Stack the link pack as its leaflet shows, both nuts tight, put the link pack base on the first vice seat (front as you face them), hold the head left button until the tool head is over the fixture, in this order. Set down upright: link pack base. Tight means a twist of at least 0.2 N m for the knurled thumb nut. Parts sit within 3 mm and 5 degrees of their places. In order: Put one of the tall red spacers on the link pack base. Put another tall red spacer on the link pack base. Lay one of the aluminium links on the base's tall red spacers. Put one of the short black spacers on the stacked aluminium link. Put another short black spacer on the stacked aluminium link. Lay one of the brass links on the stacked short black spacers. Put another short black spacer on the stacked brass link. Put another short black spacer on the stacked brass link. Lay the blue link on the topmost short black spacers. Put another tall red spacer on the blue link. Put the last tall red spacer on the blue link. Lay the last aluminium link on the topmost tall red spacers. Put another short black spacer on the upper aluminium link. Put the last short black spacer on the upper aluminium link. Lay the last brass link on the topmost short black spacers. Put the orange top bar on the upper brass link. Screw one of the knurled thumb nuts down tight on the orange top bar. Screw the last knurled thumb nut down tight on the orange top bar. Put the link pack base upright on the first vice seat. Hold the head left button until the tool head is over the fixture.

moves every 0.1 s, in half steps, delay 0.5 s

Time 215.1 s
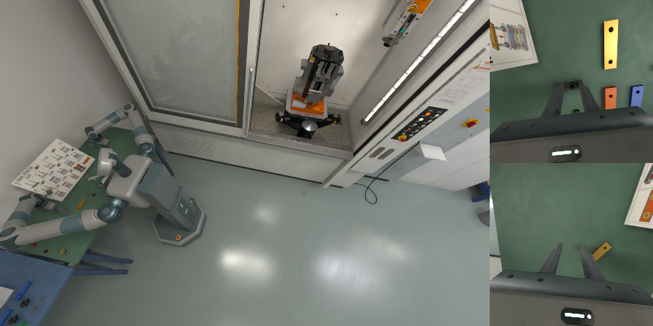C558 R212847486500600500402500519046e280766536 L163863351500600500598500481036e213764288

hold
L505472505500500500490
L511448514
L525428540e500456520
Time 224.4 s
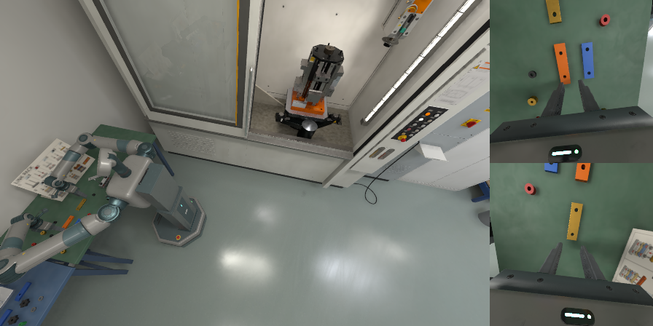C558 R193854375501600501402500519046e227770449 L183853311500600501598500481036e239761249

L481500443
hold
hold
hold
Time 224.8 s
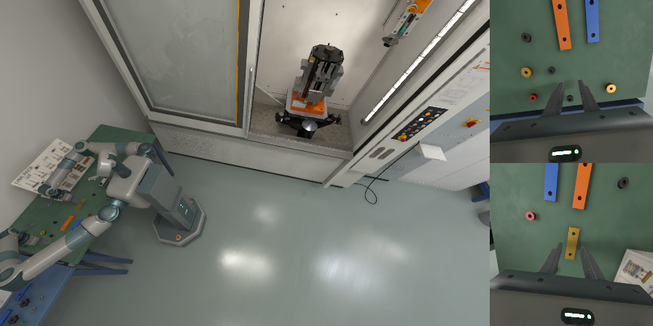C558 R191854365500600500402500519046e227772441 L175854289501600501598500481036e244766244

hold
hold
L502498500
R501498504
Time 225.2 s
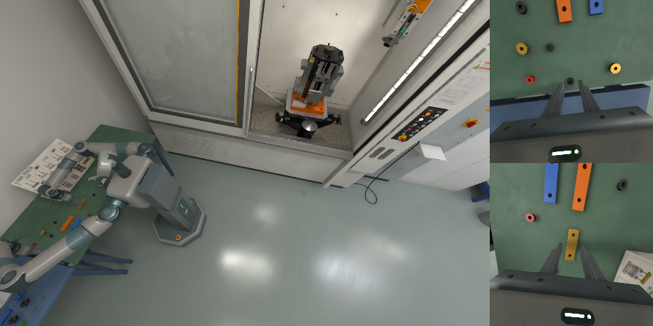C558 R191854365500600500402500519046e227772441 L171855280500600500598500481036e246767243

R503498507
hold
hold
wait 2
R502518502500502500500
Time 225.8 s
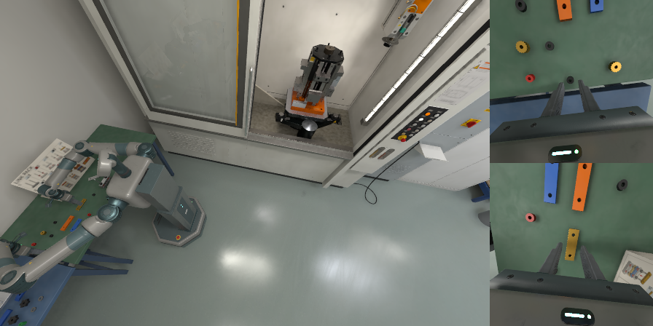C558 R191854365500600500402500519046e227772441 L171855279500600500598500481036e246767243

R501536504
R501548504
R502544502
R502530502
hold
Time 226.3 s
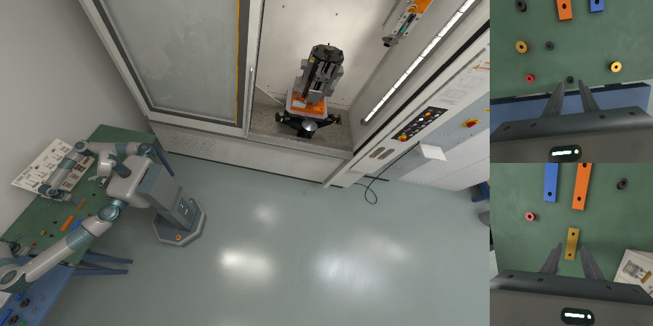C558 R191855366500600500402500519046e227772442 L171855279500600500598500481036e246767243

hold
R504500503500500500469
hold
hold
